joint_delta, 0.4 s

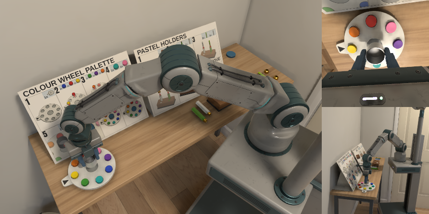R joints -48 56 -6 72 6 53 58, 513 445 63, -1 0 -100, -30 -95 0, 42. Torso joints 580. Base. Camera -1 668 893, 43 -52 -74, -77 -64 0

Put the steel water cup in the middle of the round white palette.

R499515499493500493504490 B500500500
